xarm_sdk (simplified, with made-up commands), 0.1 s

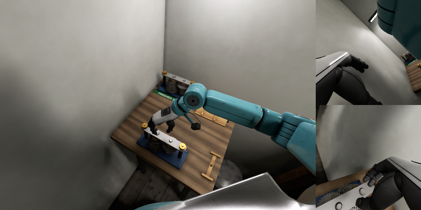R 393 -123 172, -1 0 -100, 31 95 -1, 36, tips 14 21 125, 24 72 125, 7 72 125. L 129 362 487, 49 -23 -84, -73 42 -54, 96, tips 15 12 123, 21 -106 124, 4 -106 125. Base. Head -16 50. Camera 96 -21 708, 62 -18 -76, -27 -96 0
right.set_servo_cartesian([393.1, -123.0, 171.8, -179.6, -0.6, 162.0])
right.set_gripper_position(323)
right.move_thumb(14.0, 20.6, 124.6)
right.move_index(24.1, 72.2, 125.4)
right.move_middle(6.7, 72.1, 125.2)
left.set_servo_cartesian([129.0, 361.6, 487.1, -147.2, 2.1, -118.7])
left.set_gripper_position(850)
left.move_thumb(15.1, 12.0, 123.1)
left.move_index(21.2, -105.7, 124.2)
left.move_middle(4.1, -106.2, 125.3)
base.move(0.0, 0.0, 0.0)
head.move(-15.9, 49.8)

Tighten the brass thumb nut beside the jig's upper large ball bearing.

right.set_servo_cartesian([431.7, -90.4, 168.8, -179.6, -0.2, 161.7])
right.move_thumb(14.4, 20.8, 124.6)
right.move_index(24.0, 72.3, 125.4)
right.move_middle(6.6, 73.1, 125.3)
